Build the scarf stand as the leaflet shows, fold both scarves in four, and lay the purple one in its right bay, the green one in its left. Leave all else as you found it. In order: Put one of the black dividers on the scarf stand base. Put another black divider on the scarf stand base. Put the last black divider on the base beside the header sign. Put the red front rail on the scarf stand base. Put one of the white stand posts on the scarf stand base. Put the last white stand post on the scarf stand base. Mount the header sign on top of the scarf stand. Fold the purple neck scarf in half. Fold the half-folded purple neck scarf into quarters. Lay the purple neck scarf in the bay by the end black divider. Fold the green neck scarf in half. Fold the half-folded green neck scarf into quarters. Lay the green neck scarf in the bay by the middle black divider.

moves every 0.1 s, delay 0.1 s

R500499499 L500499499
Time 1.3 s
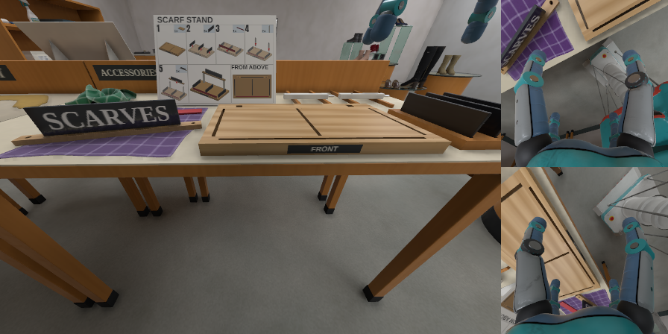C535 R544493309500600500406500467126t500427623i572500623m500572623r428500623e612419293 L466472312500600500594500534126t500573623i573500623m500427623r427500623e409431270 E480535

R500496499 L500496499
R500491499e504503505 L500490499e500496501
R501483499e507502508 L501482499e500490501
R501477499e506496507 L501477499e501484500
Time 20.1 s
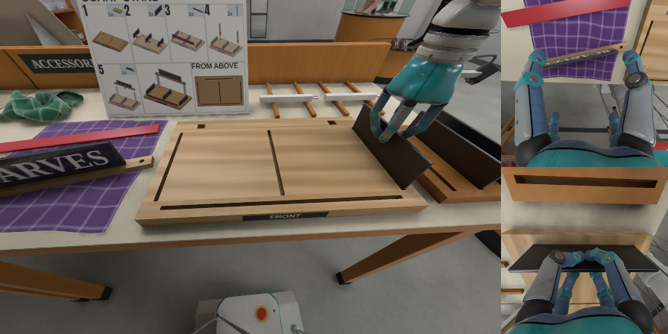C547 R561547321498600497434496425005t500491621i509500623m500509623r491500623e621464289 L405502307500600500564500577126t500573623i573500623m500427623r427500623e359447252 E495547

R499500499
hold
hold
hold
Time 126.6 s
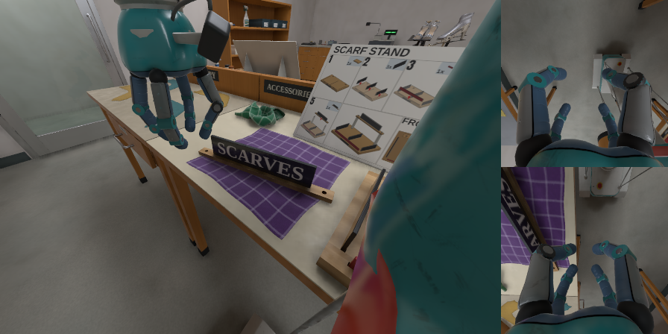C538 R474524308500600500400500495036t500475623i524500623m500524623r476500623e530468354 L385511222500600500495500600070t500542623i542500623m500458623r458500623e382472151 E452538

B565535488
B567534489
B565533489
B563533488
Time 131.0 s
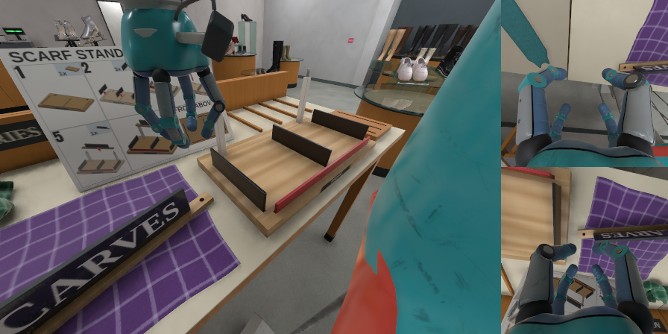C538 R475524308500600500400500495036t500475623i524500623m500524623r476500623e533468354 L385511223500600500495500600070t500542623i542500623m500458623r458500623e380472155 E452538

B498463476
B497462474
B497460481
B497459483
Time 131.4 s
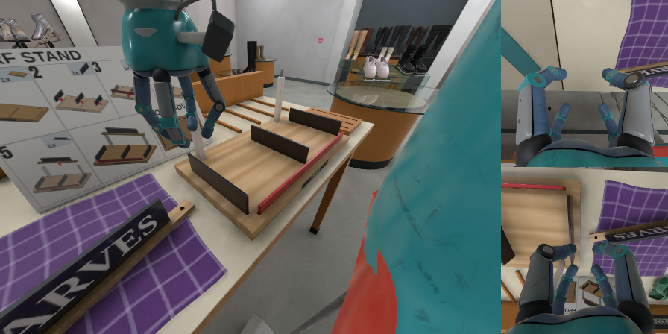C538 R475524308500600500400500495036t500475623i524500623m500524623r476500623e530468355 L385511223500600500495500600070t500542623i542500623m500458623r458500623e382472152 E452538

L501499499 B497459484
R501498499 B497458489
hold
hold
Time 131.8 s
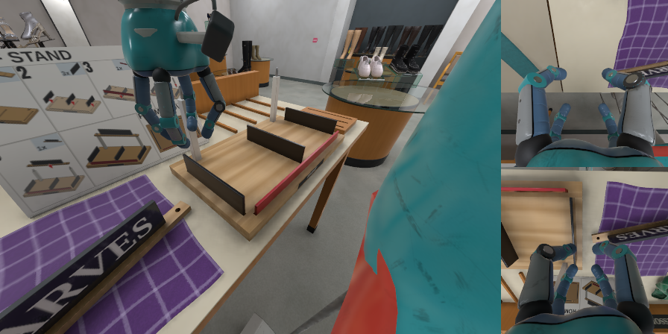C538 R475524308500600500400500495036t500475623i524500623m500524623r476500623e530468355 L385511223500600500495500600070t500542623i542500623m500458623r458500623e382472152 E452538

hold
hold
hold
hold
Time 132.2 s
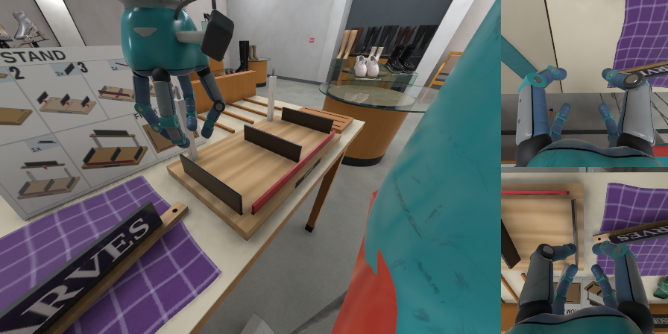C538 R475524308500600500400500495036t500475623i524500623m500524623r476500623e530467355 L385511223500600500495500600070t500542623i542500623m500458623r458500623e382472152 E452538

hold
B500500500 E501496
E506477
E515448
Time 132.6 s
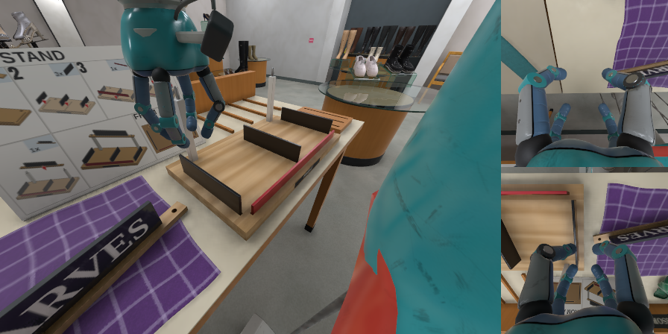C538 R474524308500600500400500495036t500475623i524500623m500524623r476500623e530468354 L385511223500600500495500600070t500542623i542500623m500458623r458500623e382472152 E452538

E522424
L500499498 E523418
R500499499 E518437
hold
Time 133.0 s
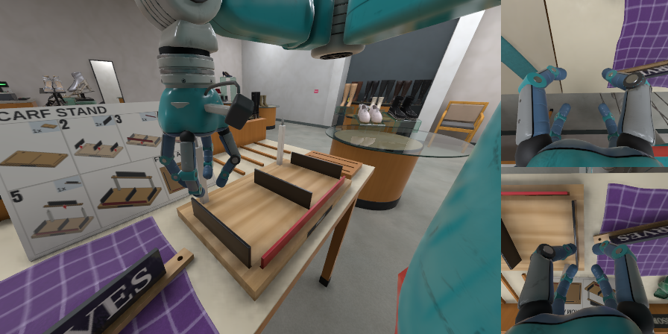C523 R480529307500600500400500502036t500475623i524500623m500524623r476500623e539472349 L384516229500600500502500600070t500542623i542500623m500458623r458500623e376477158 E456523

hold
hold
hold
hold
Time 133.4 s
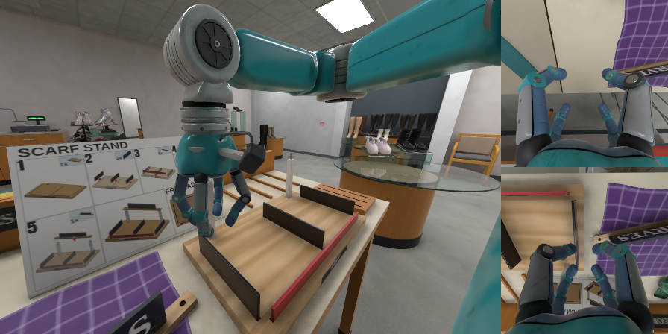C516 R483532307500600500400500506036t500475623i524500623m500524623r476500623e543475347 L384518232500600500506500600070t500542623i542500623m500458623r458500623e374479162 E458516

hold
R498499496500499500500
R487504481500493500500
R475509464500487500500
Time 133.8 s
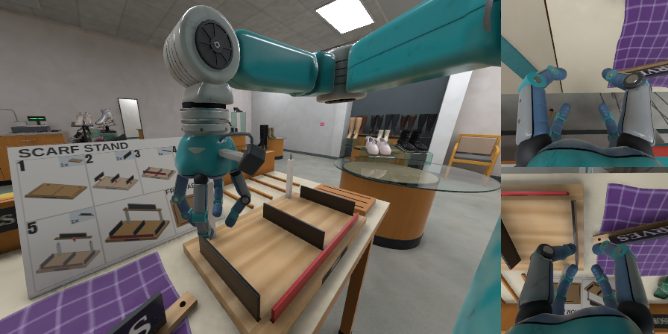C516 R483532307500600500400500505036t500475623i524500623m500524623r476500623e543475347 L384518232500600500506500600070t500542623i542500623m500458623r458500623e374479162 E458516

R468511456501484500500
R467510455501485500500
R465508457500490500500 L501498500
R463507460500495501500
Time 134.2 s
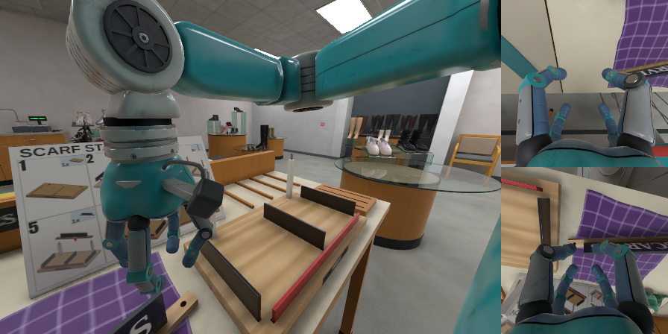C516 R470536290500600500401500484036t500475623i524500623m500524623r476500623e522480340 L384518232500600500506500600070t500542623i542500623m500458623r458500623e374479162 E458516

R460505463 L501499500
R459504466 L501499500
R466509474500500500500
R476515484
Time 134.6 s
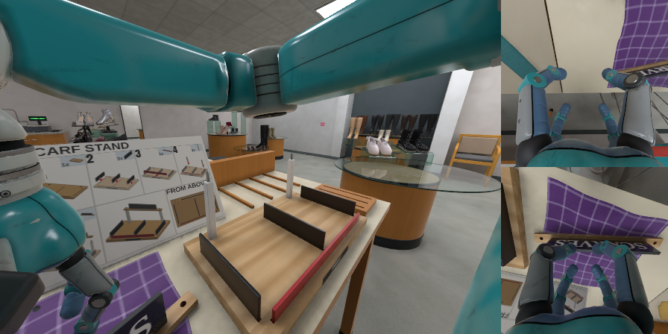C516 R453539274500600500402500480036t500475623i524500623m500524623r476500623e502483327 L385518232500600500506500600070t500542623i542500623m500458623r458500623e374479162 E458516

R486517494
R494515500500500501500
R499508502
hold
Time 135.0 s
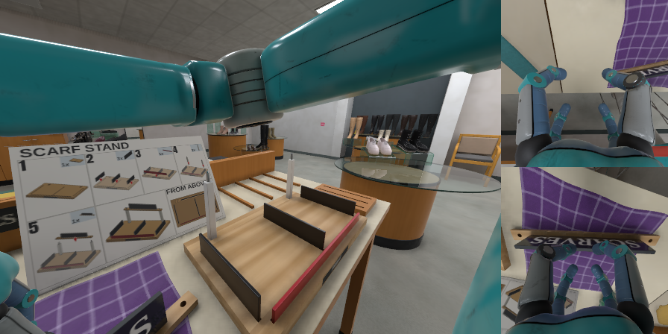C516 R446546270500600500402500480036t500475623i524500623m500524623r476500623e497487321 L385518232500600500506500600070t500542623i542500623m500458623r458500623e374479162 E458516

hold
hold
hold
R499512500499502500500
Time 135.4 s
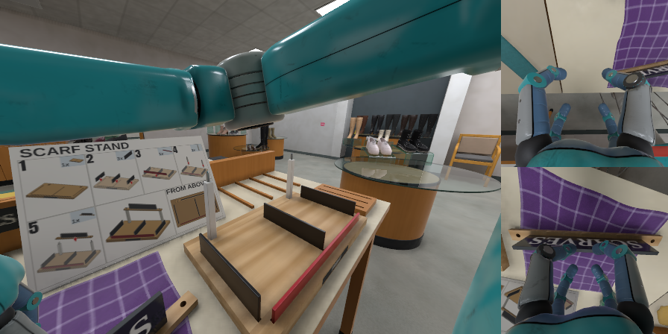C516 R446547270500600500402500480036t500475623i524500623m500524623r476500623e497487321 L385518232500600500506500600070t500542623i542500623m500458623r458500623e374479162 E458516

R498526501499503500500e501513497
R499529501499503500500
R499524500
R500516499
